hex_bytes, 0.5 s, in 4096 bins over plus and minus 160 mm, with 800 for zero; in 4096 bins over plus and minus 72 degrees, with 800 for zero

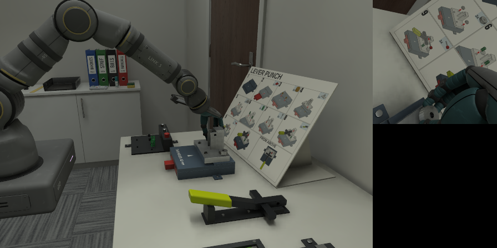R 77 317 848, 0 100 0, 84 0 54, 14, tips 10 24 104, 19 49 105, 4 53 106. Base. Camera 385, 0 31 95, 100 1 0

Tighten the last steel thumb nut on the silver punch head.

8038017FF80680494FFF6800800800800800800800800800800800800
